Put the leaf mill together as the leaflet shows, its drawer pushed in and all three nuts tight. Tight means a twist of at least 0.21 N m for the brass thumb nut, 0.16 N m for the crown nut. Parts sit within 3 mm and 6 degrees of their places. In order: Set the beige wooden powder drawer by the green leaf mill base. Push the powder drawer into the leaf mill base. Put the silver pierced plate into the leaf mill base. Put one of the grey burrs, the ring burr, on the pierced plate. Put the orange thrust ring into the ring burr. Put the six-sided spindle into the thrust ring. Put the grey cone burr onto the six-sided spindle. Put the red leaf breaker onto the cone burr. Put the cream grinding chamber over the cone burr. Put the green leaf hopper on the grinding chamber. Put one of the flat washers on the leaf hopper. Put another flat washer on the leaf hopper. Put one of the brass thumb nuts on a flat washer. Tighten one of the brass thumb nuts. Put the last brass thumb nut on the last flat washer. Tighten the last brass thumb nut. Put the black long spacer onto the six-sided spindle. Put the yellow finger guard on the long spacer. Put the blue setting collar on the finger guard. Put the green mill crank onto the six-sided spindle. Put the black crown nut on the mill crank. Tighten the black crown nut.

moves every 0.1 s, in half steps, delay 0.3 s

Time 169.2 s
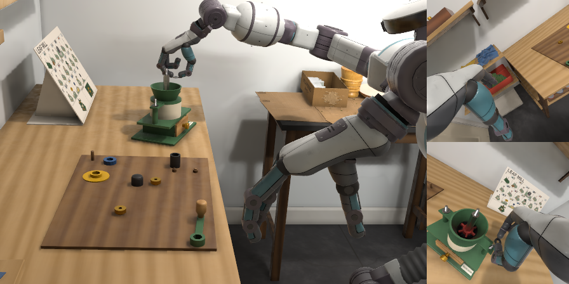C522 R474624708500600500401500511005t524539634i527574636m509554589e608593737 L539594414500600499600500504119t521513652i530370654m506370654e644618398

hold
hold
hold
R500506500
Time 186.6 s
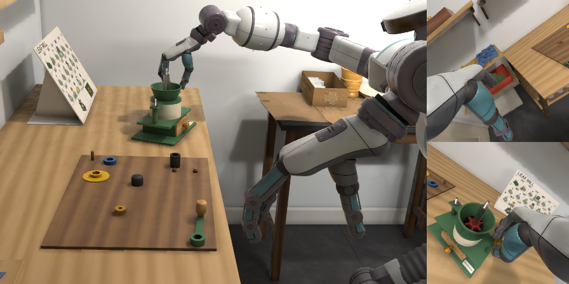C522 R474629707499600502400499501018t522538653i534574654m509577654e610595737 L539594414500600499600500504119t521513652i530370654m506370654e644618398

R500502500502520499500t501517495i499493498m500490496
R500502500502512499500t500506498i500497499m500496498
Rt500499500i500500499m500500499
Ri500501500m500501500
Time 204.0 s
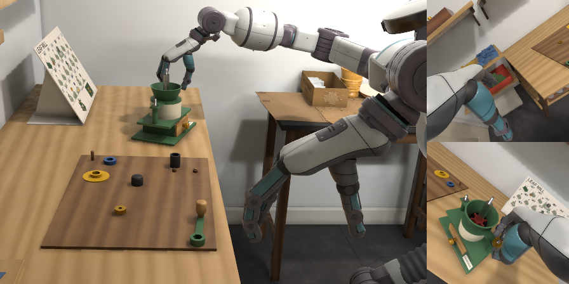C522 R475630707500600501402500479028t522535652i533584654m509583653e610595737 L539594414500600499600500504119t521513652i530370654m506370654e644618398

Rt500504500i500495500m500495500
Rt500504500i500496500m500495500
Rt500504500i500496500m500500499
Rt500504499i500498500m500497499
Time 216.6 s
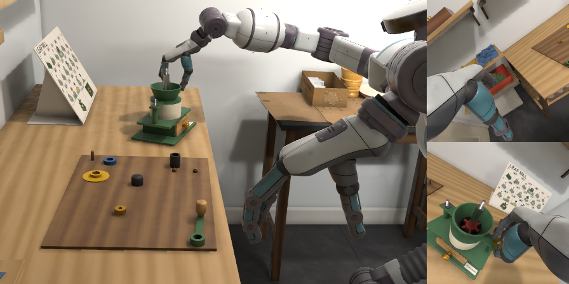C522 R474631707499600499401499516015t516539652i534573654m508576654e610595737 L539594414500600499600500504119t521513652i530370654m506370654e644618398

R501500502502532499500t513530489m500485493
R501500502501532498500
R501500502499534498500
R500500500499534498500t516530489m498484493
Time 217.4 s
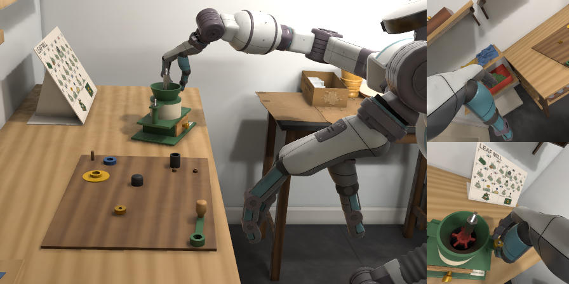C522 R474631707499600499417500555015t513539652i535572654m509577654e604596735 L539594414500600499600500504119t521513652i530370654m506370654e644618398

Rt520530490
Rt510529489
hold
Rt495520492i497488495m500482492
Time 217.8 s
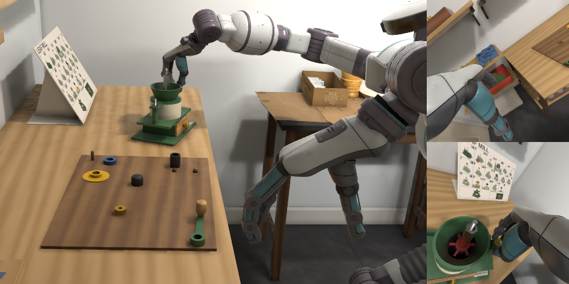C522 R474631706499600499427500569014t524540653i534572654m508578655e600595734 L539594414500600499600500504119t521513652i530370654m506370654e644618398

Rt496512496i498493497m500489496
Rt499502500i500499500m500498500
Rt501500500i500501500m500501500
Rt500500499
Rt500500499i499500499m500501499
Rt499500499i499499499
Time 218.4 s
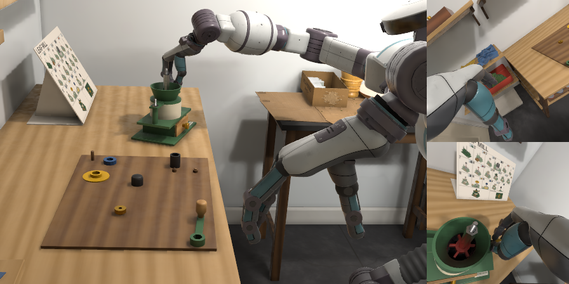C522 R474631706499600500428500569010t534545652i534572654m507578655e599595734 L538594414500600499600500504119t521513652i530370654m506370654e644618398

Rt498497500i499502499m500504500
Rt492490501i500509500m501507500
Rt488487502i499511500
Rt486488501i499510500m502502500
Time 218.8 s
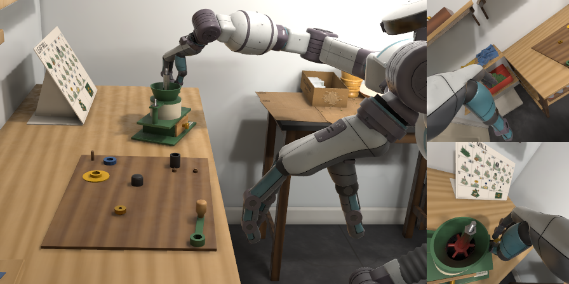C522 R474631707499600500428500570014t535543651i534575654m507579654e600595734 L538594414500600499600500504119t521513652i530370654m506370654e644618398

R499500498t491494501i500503501
Rt497500500
Ri500498500
hold
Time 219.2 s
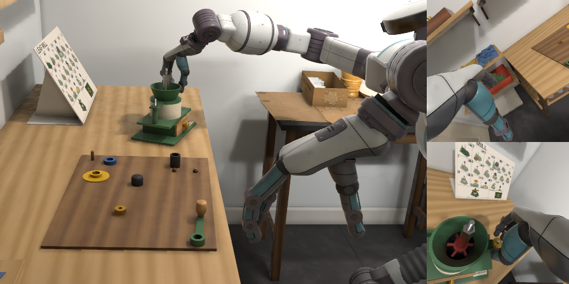C522 R474631707499600499428500570035t522530653i533586654m509585654e600595734 L539594414500600499600500504119t521513652i530370654m506370654e644618398

Ri500499500
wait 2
R500500500500472500500
R500500500500444500500
R501500504501432502500
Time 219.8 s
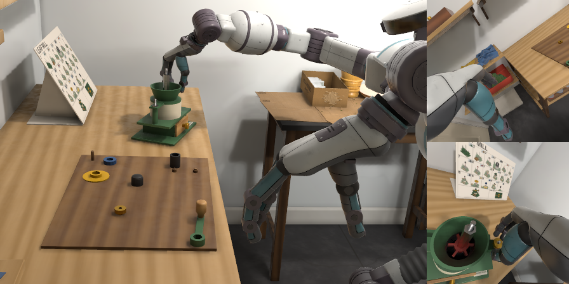C522 R474631707499600499428500569033t521531653i534585655m509584654e600595734 L539594414500600499600500504119t521513652i530370654m506370654e644618398

R501500504499430502500
R501500504499430502500
R499500502498430501500
R499498502498430501500
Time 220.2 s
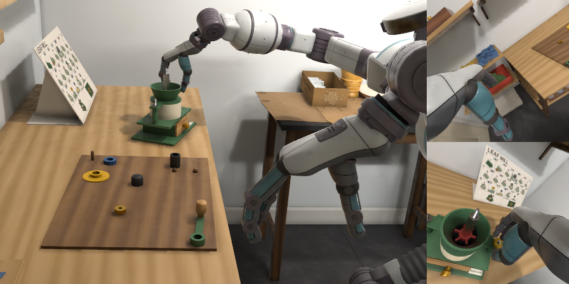C522 R474631707500600500408500540033t521531653i534584655m509584654e605595736 L539594414500600499600500504119t521513652i530370654m506370654e644618398

R499498504499434502500t500501500i500498500m500499500e502492501
R499500504499456502500t500504500i500494500m500495500
hold
R500500500t500504500i500494500m500495500
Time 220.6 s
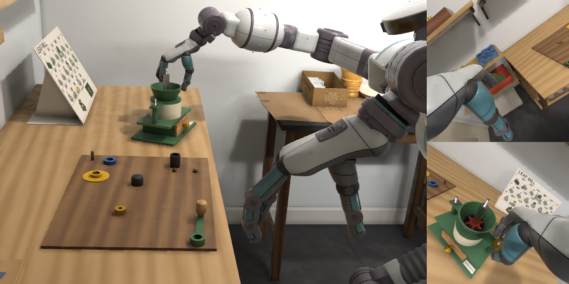C522 R474631707500600501400500492033t521531653i534584655m509584654e609596737 L539594414500600499600500504119t521513652i530370654m506370654e644618398

Rt500504500i500494500m500495500
Rt500499500i500494500m500495500
Ri500499499m500495500
Rt500501500i500497499m499500500
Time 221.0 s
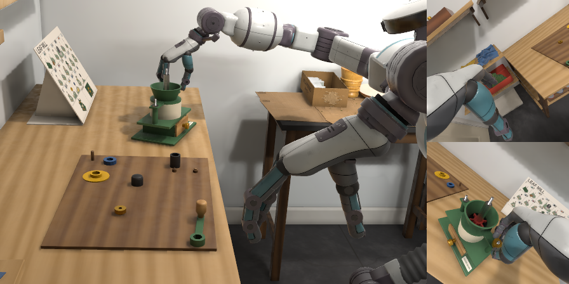C522 R474631707499600500402499479023t521534653i534578655m509579654e610595737 L539594414500600499600500504119t521513652i530370654m506370654e644618398

Rt502514497i499493498m500496498
Rt503524493i498487496m499491495
R502500499500504500500
R500500500500524500500t503523493i497487495m499490495
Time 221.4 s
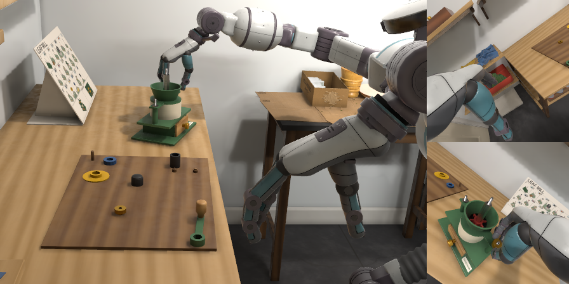C522 R474631707499600500402499479022t521534653i534576655m509576655e610595737 L539594414500600499600500504119t521513652i530370654m506370654e644618398

R500500500500542500500t503525492i497486495m500489495
R500498500500546500500t505528491i497484495m500487495
R500500500500538500500t506527491i497485495m500488495
R500500500500534500500t507520494i497488496m499491496
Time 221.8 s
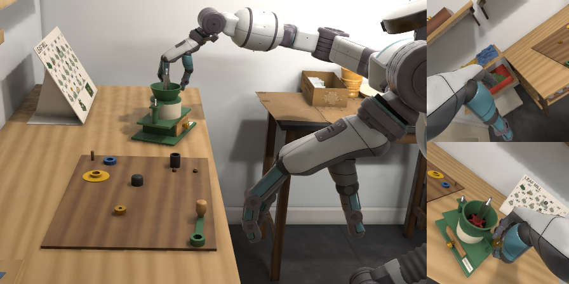C522 R474631707499600500401499489017t519537653i534574655m508575653e610595737 L539594414500600499600500504119t521513652i530370654m506370654e644618398

R499500498500532500500t508520494m499491496
R499500498502532499500t509524493i497487495m499490496
R499500498501532498500t510527492i497486495m499488495
R500500500501532498500t508523493i497488496m499489496
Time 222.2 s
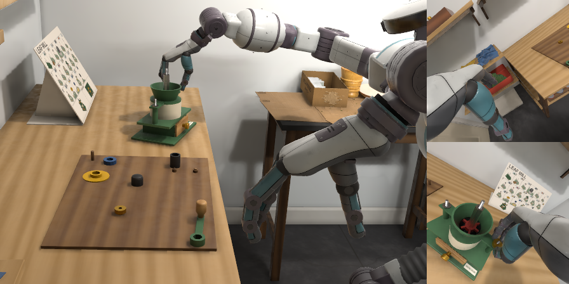C522 R474631707499600499401499516016t517537652i535574655m509575654e610595737 L539594414500600499600500504119t521513652i530370654m506370654e644618398

R500500500500532500500t508526491i497487495m499487494
R500500500500532500500t509529489i496486494m499485493
R500500500502532499500
R501500502502532499500t511529490
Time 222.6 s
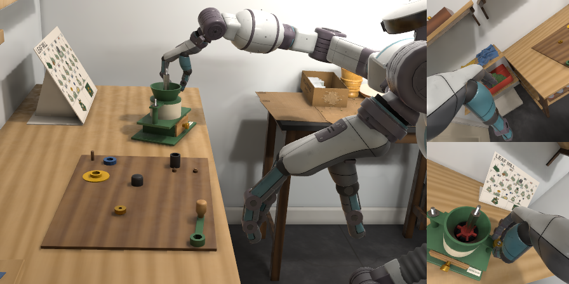C522 R474631707499600499408499539016t518538653i534572654m508576654e607595736 L539594414500600499600500504119t521513652i530370654m506370654e644618398

R502500501500532500500i497487495
R502500501499532498500
R502500501501532498500t515529490e473496491
R502500501501522498500
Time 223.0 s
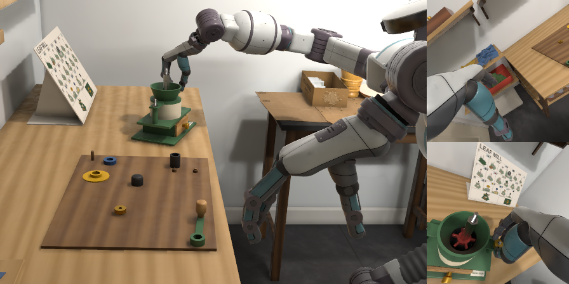C522 R474631707498600500417499556015t515538652i534571654m508577654e604596735 L539594414500600499600500504119t521513652i530370654m506370654e644618398

hold
hold
Rt505527490m500482492
hold
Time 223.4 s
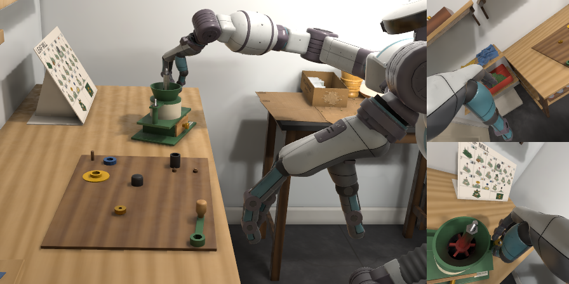C522 R474631706499600500427499569014t523539652i534570654m508578655e600595734 L538594414500600499600500504119t521513652i530370654m506370654e644618398

Rt502514496i498494498m500491496
Rt500501500i500499500m499500500
Rt500499500i500501500
Rm500501500
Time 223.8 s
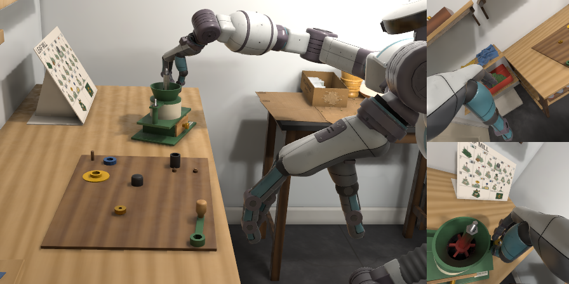C522 R474631706499600500427499569015t524539653i534570654m508578655e599595734 L538594414500600499600500504119t521513652i530370654m506370654e644618398

Rt500499500i499501500
Rm500501500
Rt500495499i499504499m500504499
R502500501t499493500i500510499m501506500
Rt498493500i499512499m501504500
